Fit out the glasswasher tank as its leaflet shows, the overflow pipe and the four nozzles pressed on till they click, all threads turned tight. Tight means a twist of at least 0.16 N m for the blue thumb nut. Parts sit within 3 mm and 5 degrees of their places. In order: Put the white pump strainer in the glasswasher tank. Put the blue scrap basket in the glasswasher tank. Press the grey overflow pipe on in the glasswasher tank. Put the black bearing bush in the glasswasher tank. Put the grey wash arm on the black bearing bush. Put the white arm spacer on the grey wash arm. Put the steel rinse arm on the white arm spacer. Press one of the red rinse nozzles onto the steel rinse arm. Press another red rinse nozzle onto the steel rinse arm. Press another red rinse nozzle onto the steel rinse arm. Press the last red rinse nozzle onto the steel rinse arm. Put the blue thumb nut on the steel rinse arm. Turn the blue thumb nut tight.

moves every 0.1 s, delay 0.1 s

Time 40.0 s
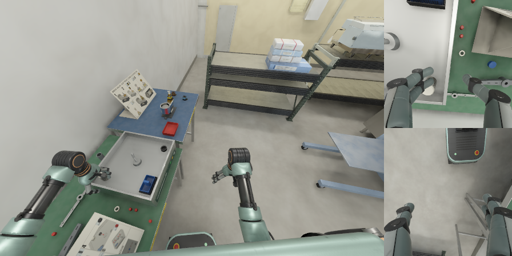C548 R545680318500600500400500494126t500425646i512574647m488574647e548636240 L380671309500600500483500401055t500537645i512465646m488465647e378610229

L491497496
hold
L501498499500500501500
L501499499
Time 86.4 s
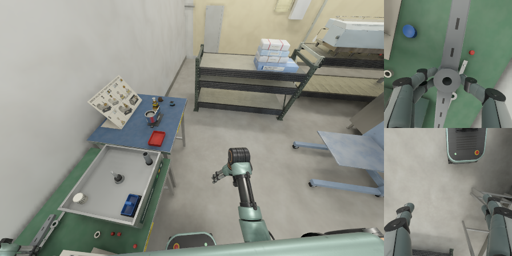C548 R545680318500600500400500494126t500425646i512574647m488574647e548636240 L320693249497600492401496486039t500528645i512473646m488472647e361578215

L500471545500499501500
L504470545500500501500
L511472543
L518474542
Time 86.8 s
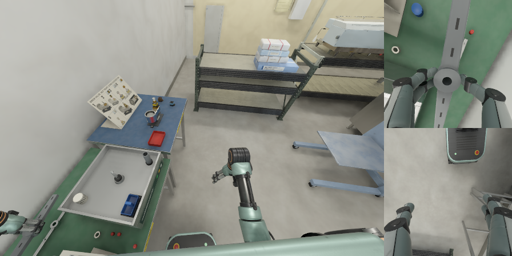C548 R545680318500600500400500494126t500425646i512574647m488574647e548636240 L320683267496600492401495484039t500528645i512473646m488472647e360576220

L526478541501501500500
L533482537502502500500
L538484536502503500500
L540486533502503499500
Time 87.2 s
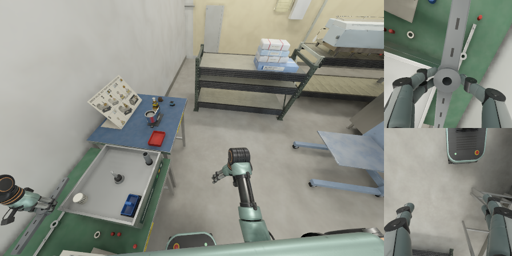C548 R545680318500600500400500494126t500425646i512574647m488574647e548636240 L332673286496600493401495486039t500528645i512473646m488472647e361580224

L542486533503503498500
L542486532503504499500
L542487530502504499500
L543487530502504499500
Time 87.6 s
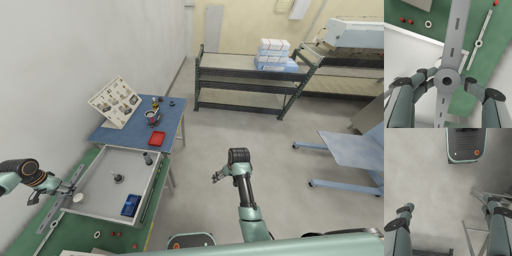C548 R545680318500600500400500494126t500425646i512574647m488574647e548636240 L348668299497600496401497491039t500528645i512473646m488472647e364589226

L542486529502504499500
L544486530502505499500
L545487530501505499500
L544489529501504499500
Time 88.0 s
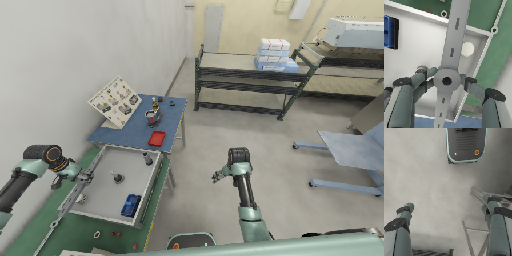C548 R545680318500600500400500494126t500425646i512574647m488574647e548636240 L368662314498600500400498498039t500528645i512473646m488472647e376608237

L541493526501504499500
L535498520501504499500
L527503512500504499500
L518506506500503500500
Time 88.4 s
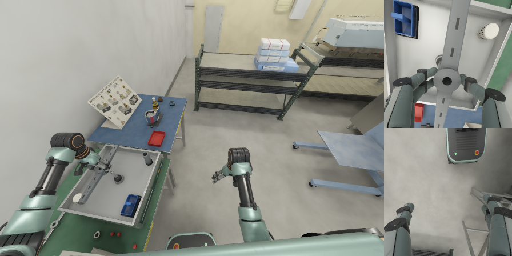C548 R544680318500600500400500494126t500425646i512574647m488574647e547636239 L384661325500600501400500504039t500528645i512473646m488472647e389619247

L509504501
hold
L501499499500500500500
hold
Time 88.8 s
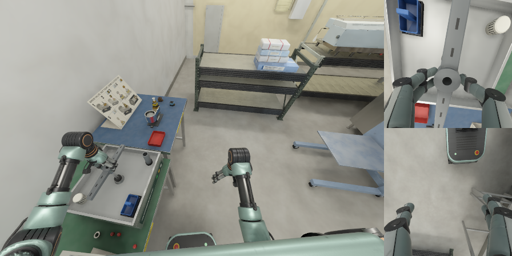C548 R544680318500600500400500494126t500425646i512574647m488574647e547636240 L388662326500600500400500506039t500528645i512473646m488472647e392620248

hold
hold
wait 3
L501498498
hold
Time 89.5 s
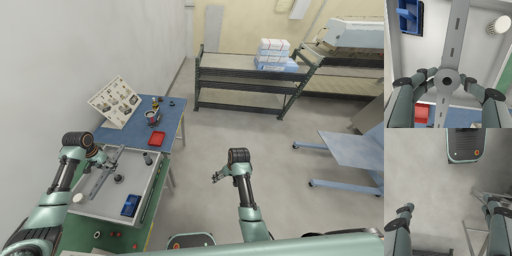C548 R544680318500600500400500494126t500425646i512574647m488574647e548636240 L388663326500600500400500506039t500528645i512473646m488472647e392620248

L500499498
hold
hold
hold
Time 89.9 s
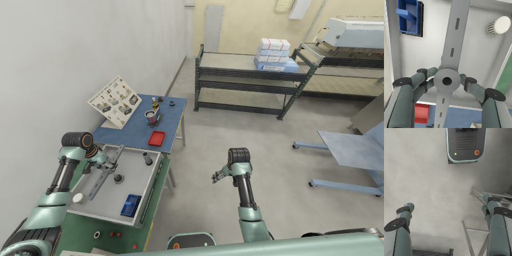C548 R544680318500600500400500494126t500425646i512574647m488574647e548636240 L388663326500600500400500506039t500528645i512473646m488472647e392620248

L501501498
L500503498500500499500
L500505498
L501505498
L502506499
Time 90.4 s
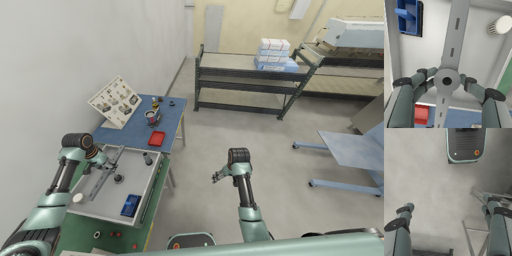C548 R544680318500600500400500494126t500425646i512574647m488574647e548636240 L387665325501600500400501506039t500528645i512473646m488472647e392621247

L501506499
L501508499
L501510499
L501515499
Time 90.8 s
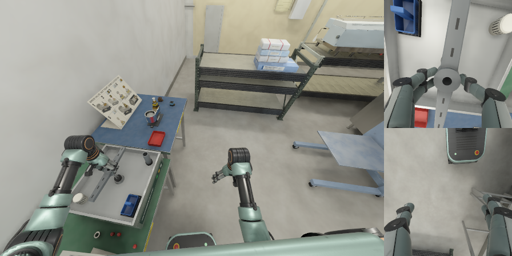C548 R544680318500600500400500494126t500425646i512574647m488574647e548636240 L387669325501600500400501506039t500528645i512473646m488472647e394622247

L501519499
L501521499
L501522499
L501523499
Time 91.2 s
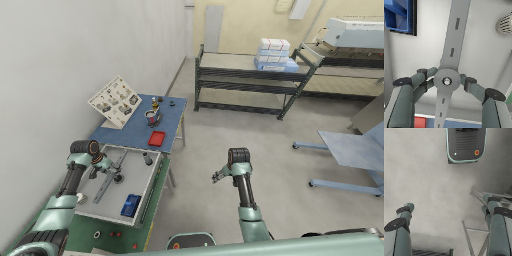C548 R544680318500600500400500494126t500425646i512574647m488574647e548636240 L388676325501600500400501506039t500528645i512473646m488472647e396623247

L501521499
L501514499t500480494i500517495m500519494
L501507499
hold
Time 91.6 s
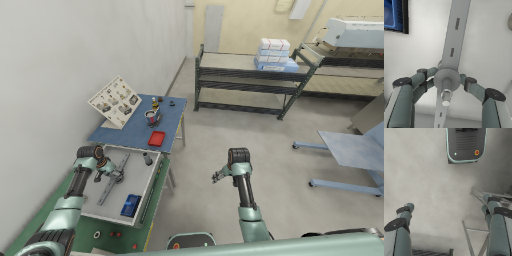C548 R544680318500600500400500494126t500425646i512574647m488574647e548636240 L387686325501600500400501506039t500528645i512473646m488472646e400625247

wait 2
L500500499t500484496i500512497m500514496
Lt500495499i500504499m500505499
Lt500501500i500499500m500499500
Lt500502500i500498500m500498500
Lt500503500i500497500m500497500
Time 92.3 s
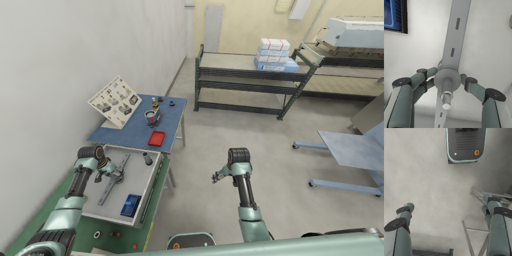C548 R544680318500600500400500494126t500425646i512574647m488574647e547636240 L387686326501600500400501506042t500530645i512472646m488471646e399625247

Lt500504500i500496500m500496500
Lt500508500i500491500m500492500
Li500493500m500494500
Lt500504500
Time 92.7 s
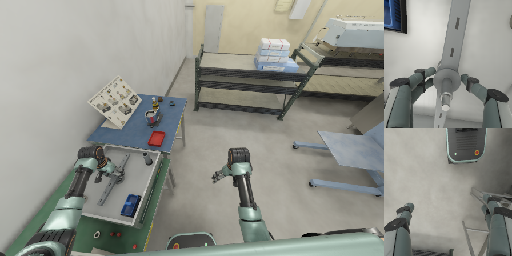C548 R544680318500600500400500494126t500425646i512574647m488574647e548636240 L387686325501600500400501506053t500536645i512466646m488465646e400625247

hold
hold
L501499499
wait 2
L501486499
L501472499
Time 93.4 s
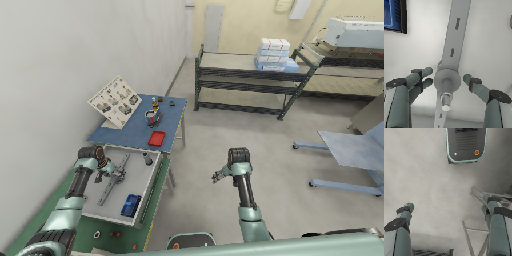C548 R544680318500600500400500494126t500425646i512574647m488574647e548636240 L387686325501600500400501506058t500538645i512463646m488463646e400625247

L500461499
L500456495
L502467479501501500500
L503483462
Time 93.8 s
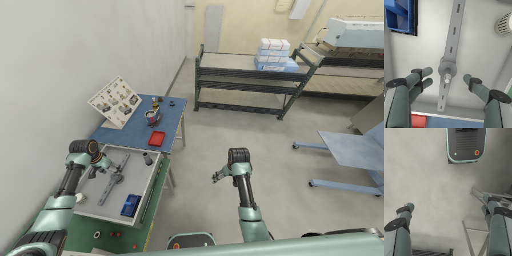C548 R544680318500600500400500494126t500425646i512574647m488574647e547636240 L387671325501600500400501506058t500538645i512463646m488463646e394622246

L504496452500502500500
L504502451500502500500
L505505455499502500500
L505506462
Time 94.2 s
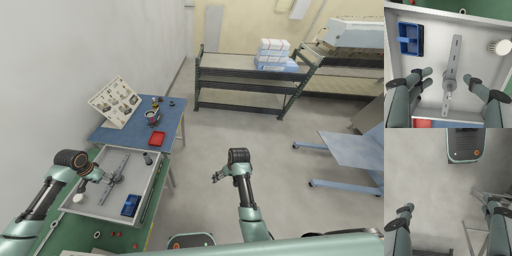C548 R544680318500600500400500494126t500425646i512574647m488574647e548636240 L389668305500600501400500509058t500538645i512463646m488463646e378610223

L504505471499501500500
L503503481
L502501490
hold
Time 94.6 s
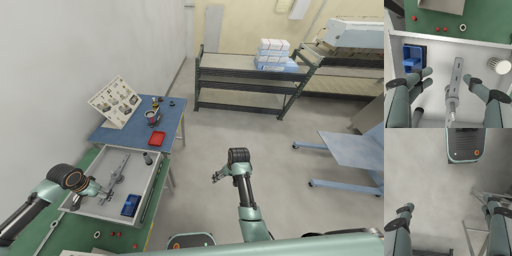C548 R544680318500600500400500494126t500425646i512574647m488574647e548636240 L390670294499600500401499510058t500538645i512463646m488463646e372602217

hold
L501499499
B500501499
B501509493
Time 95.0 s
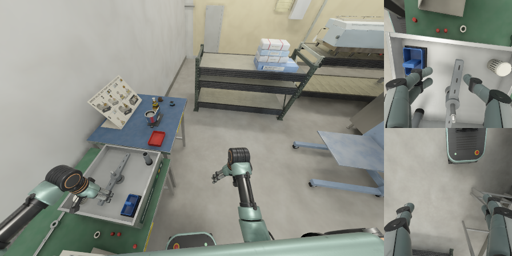C548 R544680318500600500400500494126t500425646i512574647m488574647e548636240 L390670293500600500401500510058t500538645i512463646m488463646e371600217

B502524481
B504539469
B505549461
B505549461
